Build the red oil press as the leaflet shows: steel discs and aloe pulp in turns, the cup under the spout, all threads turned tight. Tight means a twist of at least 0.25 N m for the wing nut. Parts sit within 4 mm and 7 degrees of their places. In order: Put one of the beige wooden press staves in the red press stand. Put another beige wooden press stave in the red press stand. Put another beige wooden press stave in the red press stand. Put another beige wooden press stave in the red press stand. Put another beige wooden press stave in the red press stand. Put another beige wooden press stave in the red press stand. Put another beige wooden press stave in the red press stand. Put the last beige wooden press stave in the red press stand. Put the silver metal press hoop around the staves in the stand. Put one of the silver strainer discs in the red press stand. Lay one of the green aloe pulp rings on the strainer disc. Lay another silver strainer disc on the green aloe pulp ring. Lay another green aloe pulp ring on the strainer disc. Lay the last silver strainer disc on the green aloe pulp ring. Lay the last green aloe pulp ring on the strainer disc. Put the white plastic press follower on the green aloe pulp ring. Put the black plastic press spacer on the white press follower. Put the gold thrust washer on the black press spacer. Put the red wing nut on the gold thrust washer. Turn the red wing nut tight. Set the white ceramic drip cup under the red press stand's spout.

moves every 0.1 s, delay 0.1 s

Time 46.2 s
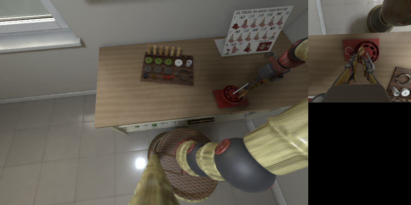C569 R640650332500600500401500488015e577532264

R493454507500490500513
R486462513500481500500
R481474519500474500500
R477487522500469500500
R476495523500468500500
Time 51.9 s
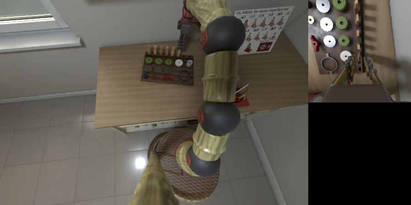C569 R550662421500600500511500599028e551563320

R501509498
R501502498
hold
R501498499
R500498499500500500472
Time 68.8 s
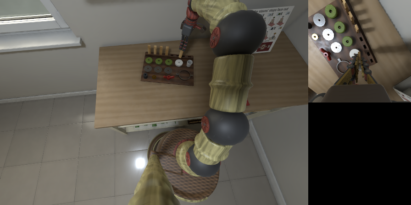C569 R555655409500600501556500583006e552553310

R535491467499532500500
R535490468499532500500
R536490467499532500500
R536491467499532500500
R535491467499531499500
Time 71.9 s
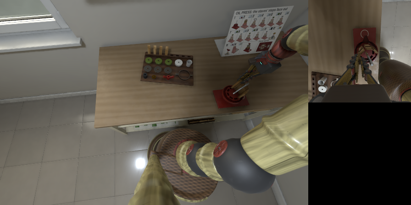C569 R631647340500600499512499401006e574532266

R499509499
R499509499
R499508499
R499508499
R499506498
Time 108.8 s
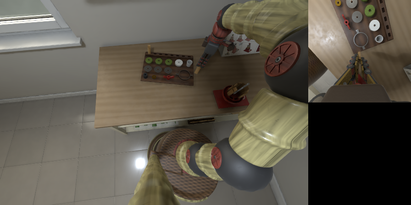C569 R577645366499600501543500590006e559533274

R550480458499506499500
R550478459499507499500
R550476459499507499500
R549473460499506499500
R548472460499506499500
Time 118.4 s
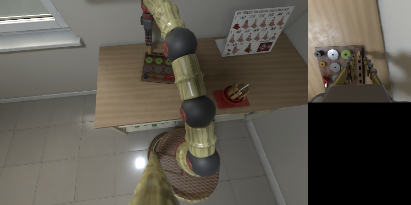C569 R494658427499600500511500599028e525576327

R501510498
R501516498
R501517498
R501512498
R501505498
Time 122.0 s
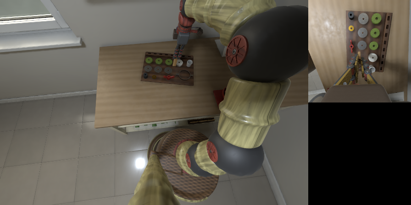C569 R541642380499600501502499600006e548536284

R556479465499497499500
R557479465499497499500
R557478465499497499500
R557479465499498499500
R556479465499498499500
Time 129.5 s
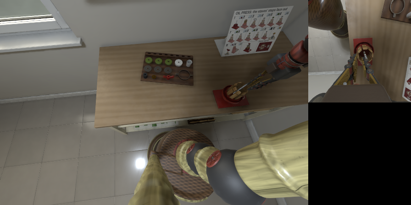C569 R629633325500600500490500599015e565527252

R463509528500504501540
R457520532500505501540
R454524534500505501540
R453526534501505501540
R453526534501505501540
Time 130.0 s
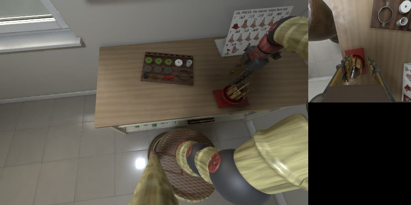C569 R607642342500600499499501600057e563529259

R453527534501506501540
R454527534501506501539
R454527534501506501500
R454527534501505501500
R454527535501505501500
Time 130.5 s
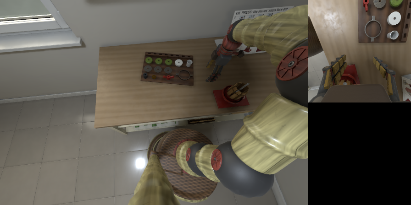C569 R585655358500600499508501600097e562533270

R454526534501505501500
R457525532501505501500
R461524528501505501500
R471523521501504501500
R480521515
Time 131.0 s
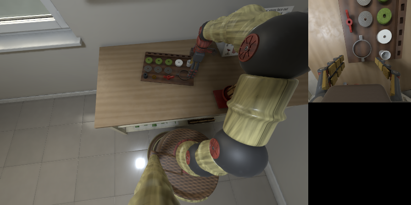C569 R564668375500600498517502599105e557540287

R490517507502501501500
R497512501
R501505499
hold
R501499499500500500500
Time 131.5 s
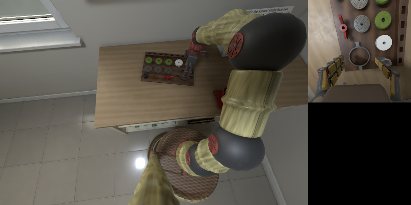C569 R560675378499600500518500598105e555544294

hold
hold
R501501498500497500500
R502505498500495500500
R502512498500494500500
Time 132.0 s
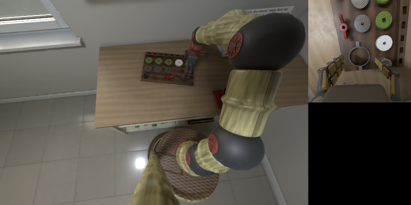C569 R560676378500600499515501599105e555545294

R501517498500495500500
R500520498
R500520498
R501515498
R501510498
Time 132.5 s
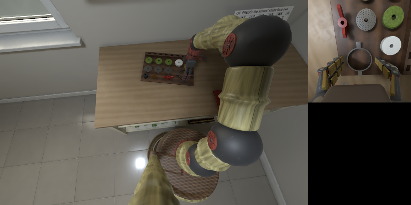C569 R560686377500600499510501599105e556549299

hold
hold
hold
R501499499500500500475
Re500498507
hold
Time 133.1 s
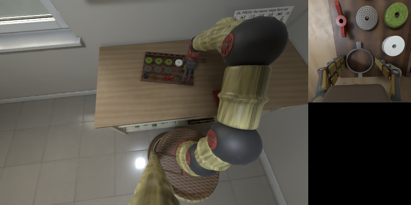C569 R560688378500600499511501599105e556549299

hold
hold
hold
hold
hold
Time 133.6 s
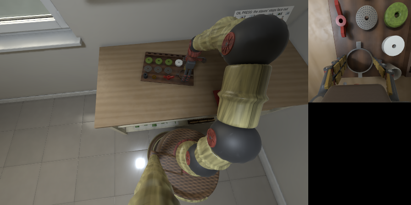C569 R560688378500600499511501599089e556549300

hold
hold
hold
hold
R500494499
R501487499
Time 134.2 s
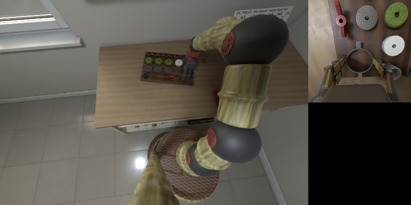C569 R560687377500600499511501599089e556549300

R502474499
R505462496
R511451492501499500500
R520446487500498500500
R531448480500497500500
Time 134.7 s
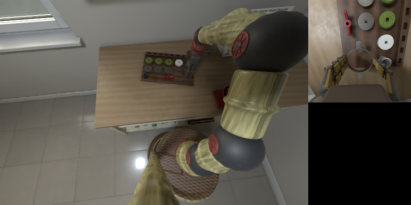C569 R564668375500600500509500600089e557540288

R540453475499497500500
R545459470499496500500
R548462469499496500500
R550465467500496499500
R551468467500496499500
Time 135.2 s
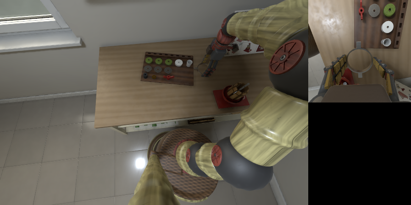C569 R586648361499600500502500600089e562532270

R552470466499495499500
R553473465499495499500
R554475465499495499500
R554477464499496499500
R553480466499496499500
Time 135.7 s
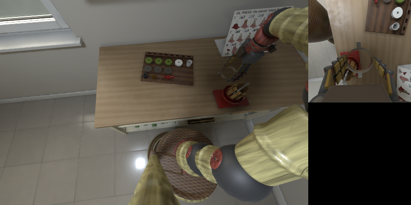C569 R613635343499600500494500600089e565528259

R549487468499496499500
R540502474499496499500
R529517480
R518529487499499499500
R509533493500499499500
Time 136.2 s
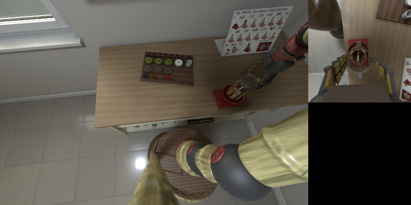C569 R630637332499600499489500599089e568528258

R503527496
R499517498
R498506499
hold
R499498499
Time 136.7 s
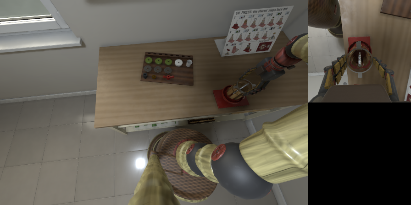C569 R632647331500600499488501599089e572530261

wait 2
R499501500
R499505500
R499507499
R499507499
R499505499
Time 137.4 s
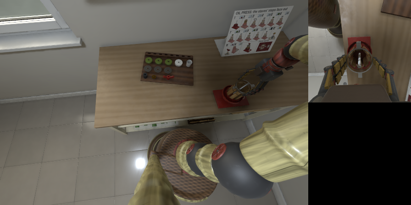C569 R632650331499600499488501599089e572531262

R499504499
hold
hold
hold
R499502499
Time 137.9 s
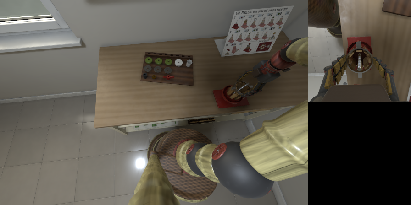C569 R632652331499600499488501599089e573531262

R499506499
R499509499
R499508499500500500512
hold
R499500499
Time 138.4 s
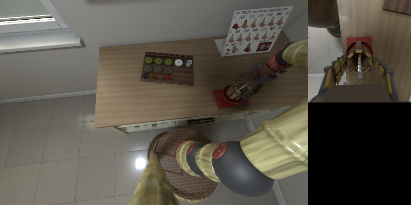C569 R632656331499600499488501599089e574532264

hold
hold
hold
hold
hold
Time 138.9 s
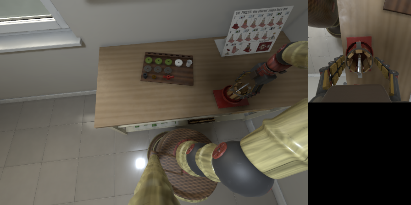C569 R631656331499600499488501599101e574532264

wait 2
R499493499
R499487499
R497475501
R493468503500499500470
R484468509500497500500
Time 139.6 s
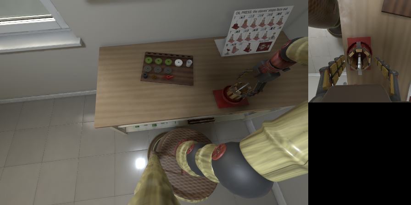C569 R631650332500600499488500599101e572531262

R473477514500495500500
R461492521500492500500
R452504525500491500500
R446512528500490501500
R444514530501489501500
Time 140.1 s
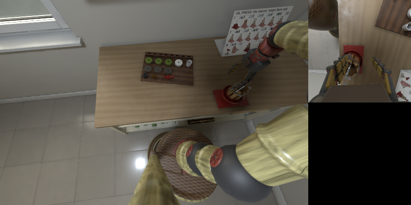C569 R613644341501600499476501597077e566529261

R443516530501489501500
R442517530501489501500
R442517530501489501500
R443517530501489501500
R443516531501489502500
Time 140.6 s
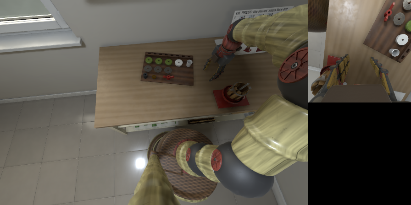C569 R582654359501600499456501590071e560532271

R443517530501489502500
R444517530501489501500
R444517530501489501500
R444517531501489501500
R444517530501489502500
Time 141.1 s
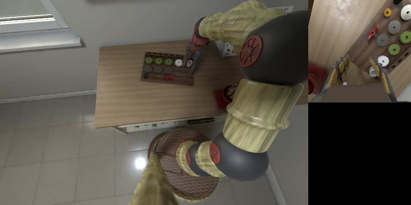C569 R553663375501600499439501580071e552539286

R447516528501489502500
R453514525501490501500
R464515519501493501500
R475516514501495501500
R488515507
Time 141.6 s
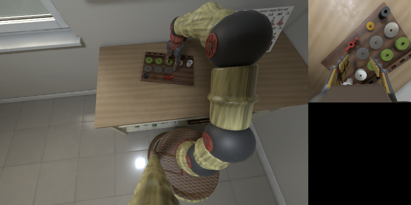C569 R532670386501600499429501570071e545545297

R496512502
R500506499
hold
hold
hold
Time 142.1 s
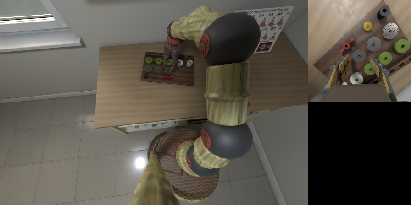C569 R530675387500600499428500569071e543548301

hold
R502499499
hold
R502498498
hold
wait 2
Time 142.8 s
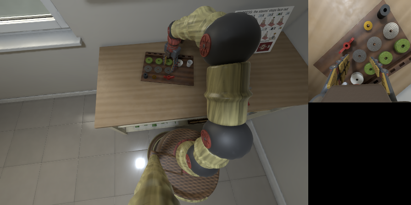C569 R530675387500600499428500569071e543548300

R501504499
R501510499
R501517499
R501520499
R501518499
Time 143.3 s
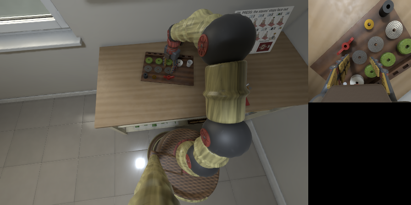C569 R530680387500600499428500569071e543550303

R501513498
R501506499
hold
hold
R500498498500500500476
hold
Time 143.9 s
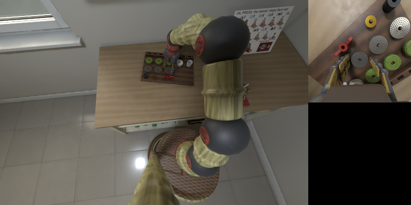C569 R530686387500600499428500569071e542553305

hold
R501498499
hold
hold
hold
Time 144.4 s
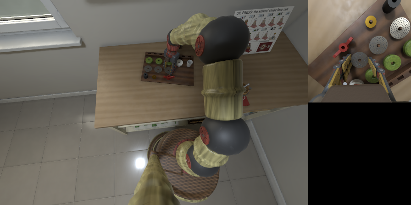C569 R530686387500600499428500569058e542553305

hold
hold
hold
R501493499
R501487499
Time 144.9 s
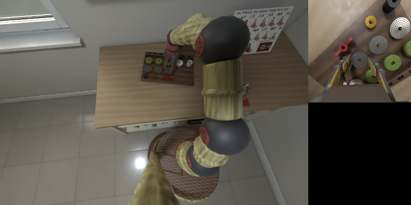C569 R530686387500600499428500569057e542553305

R502476499
R504467497
R513458492500503500500
R523456487500505500500
R536461479500508500500
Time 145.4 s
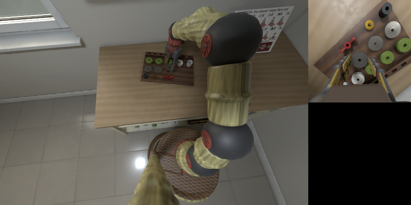C569 R534671385500600500429500571057e546544295

R546468474499510500500
R552474471499511500500
R554477471499511500500
R554479470499512499500
R554479469499512499500
